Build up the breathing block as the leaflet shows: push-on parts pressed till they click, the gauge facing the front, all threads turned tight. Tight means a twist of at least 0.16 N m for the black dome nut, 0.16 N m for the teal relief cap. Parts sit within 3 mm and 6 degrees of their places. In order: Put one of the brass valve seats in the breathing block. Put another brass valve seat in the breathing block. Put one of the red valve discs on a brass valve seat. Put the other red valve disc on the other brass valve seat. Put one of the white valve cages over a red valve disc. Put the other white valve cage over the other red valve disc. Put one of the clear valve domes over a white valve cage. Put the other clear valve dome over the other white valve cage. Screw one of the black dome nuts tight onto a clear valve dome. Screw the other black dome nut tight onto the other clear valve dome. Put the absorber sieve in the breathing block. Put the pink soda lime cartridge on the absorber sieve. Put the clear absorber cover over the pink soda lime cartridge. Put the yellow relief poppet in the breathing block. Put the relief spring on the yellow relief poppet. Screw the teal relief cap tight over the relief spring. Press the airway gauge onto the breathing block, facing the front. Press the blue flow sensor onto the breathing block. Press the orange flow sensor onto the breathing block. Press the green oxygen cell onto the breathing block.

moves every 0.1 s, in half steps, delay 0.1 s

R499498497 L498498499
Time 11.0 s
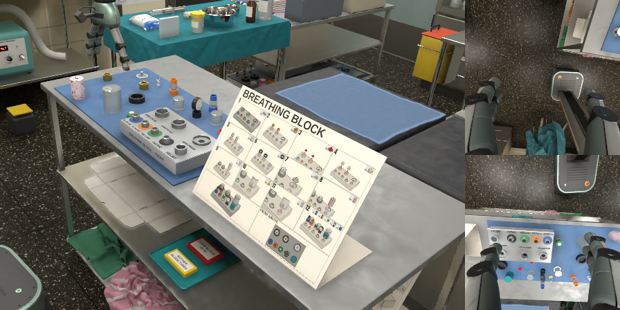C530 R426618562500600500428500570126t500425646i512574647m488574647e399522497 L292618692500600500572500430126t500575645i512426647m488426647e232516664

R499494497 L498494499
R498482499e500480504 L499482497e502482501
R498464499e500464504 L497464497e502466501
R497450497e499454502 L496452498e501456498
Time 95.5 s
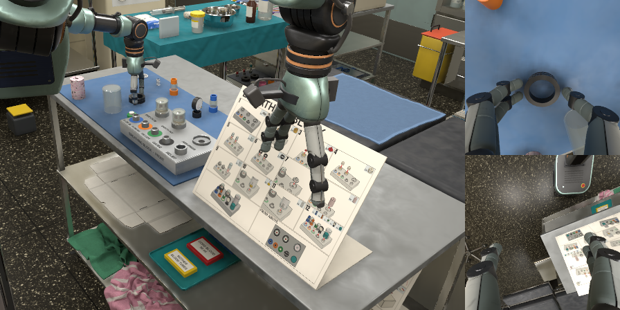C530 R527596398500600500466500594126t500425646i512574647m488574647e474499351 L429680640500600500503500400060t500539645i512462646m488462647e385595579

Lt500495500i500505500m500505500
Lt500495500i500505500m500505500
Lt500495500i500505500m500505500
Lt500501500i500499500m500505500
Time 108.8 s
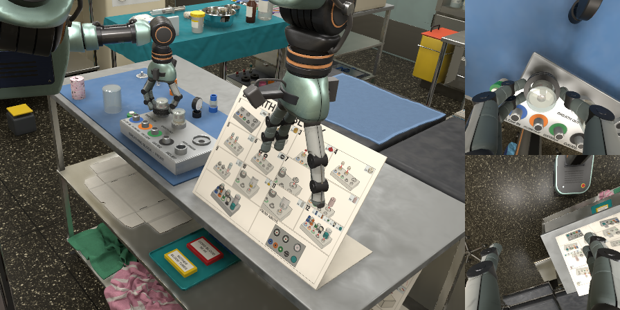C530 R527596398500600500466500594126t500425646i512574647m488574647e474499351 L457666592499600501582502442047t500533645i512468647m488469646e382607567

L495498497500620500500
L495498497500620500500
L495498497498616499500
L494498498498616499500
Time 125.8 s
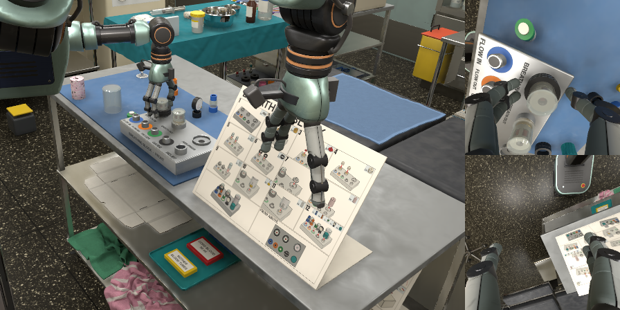C530 R527596398500600500466500594126t500425646i512574647m488574647e474499351 L457667593500600499549501587074t500546646i512456647m488456647e381606568

L498470499
L501446498503494500500
L517434490503480500500
L537438479500466500500
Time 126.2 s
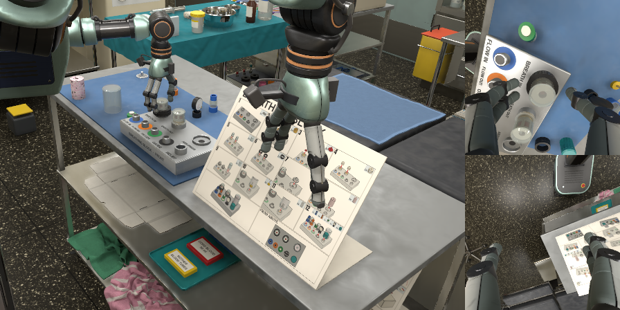C530 R527596398500600500466500594126t500425646i512574647m488574647e474499351 L457660592500600501546500589074t500546646i512455647m488455647e381603571

L565460467500446500500
L583484458500430500500
L595500452500416500500
L592504452500412500500
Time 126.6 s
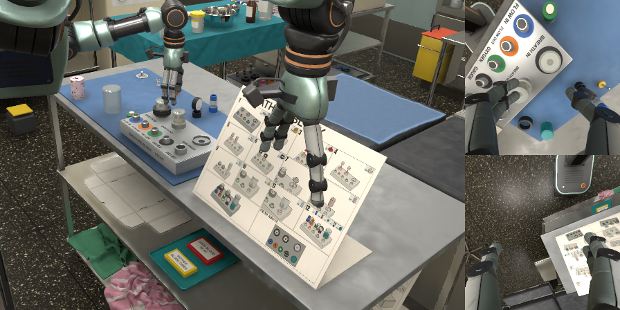C530 R527596398500600500466500594126t500425646i512574647m488574647e474499352 L472653585500600500504500600074t500546646i512455647m488455647e401613560

L588508454501410498500
L585510455501406498500
L587516456501404498500
L586524458500406500500
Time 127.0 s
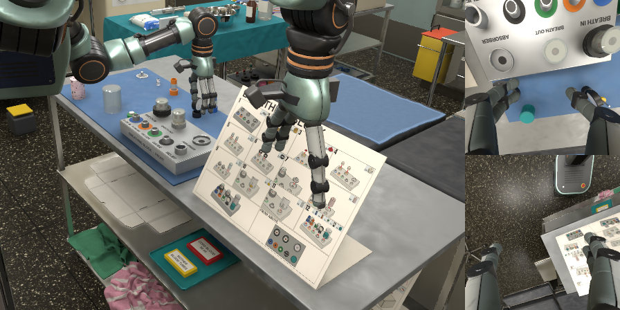C530 R527596398500600500466500594126t500425646i512574647m488574647e474500351 L492656575500600500440500580074t500546646i512455647m488455647e422616546

L582534460500410500500
L579544460501412498500
L561558469501424498500
L542564478501436498500
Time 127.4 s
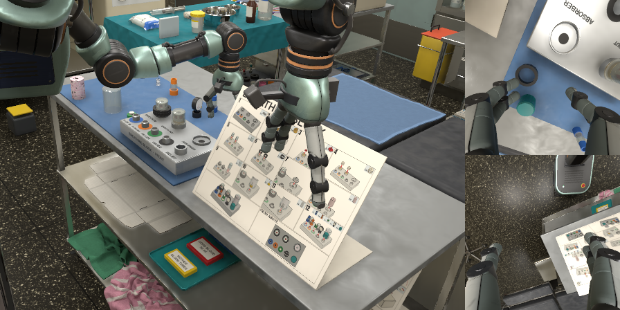C530 R528596398500600500466500594126t500425646i512574647m488574647e474500351 L509664567499600500404499527074t500546646i512455647m488455647e437612537

L521558488501454498500
L506546495500470497500
L499524502500486497500
hold
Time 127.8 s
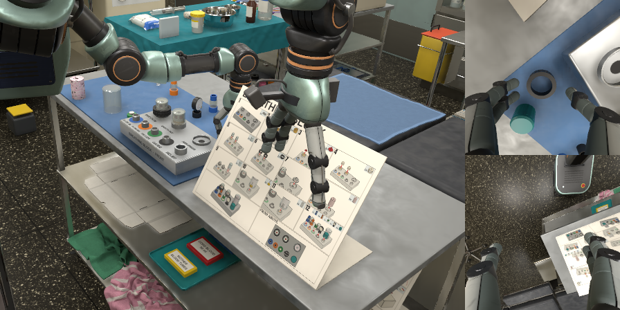C530 R527596397500600500466500594126t500425646i512574647m488574647e474500351 L514676564500600500400500498074t500546646i512455647m488455647e440610535

hold
hold
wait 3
L496500502
hold
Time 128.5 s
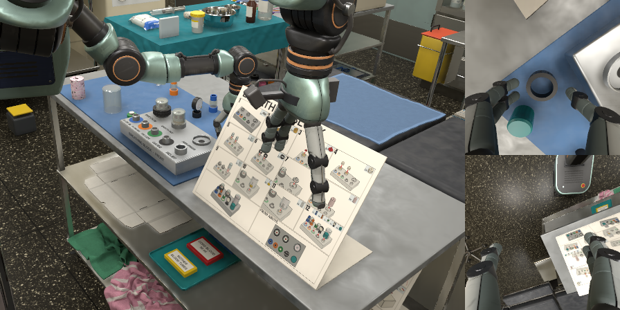C530 R527596397500600500466500594126t500425646i512574647m488574647e474500351 L514676565500600500400500497074t500546646i512455647m488455647e440611536

hold
hold
L499508502t500495500i500505500m500505500
L499518502
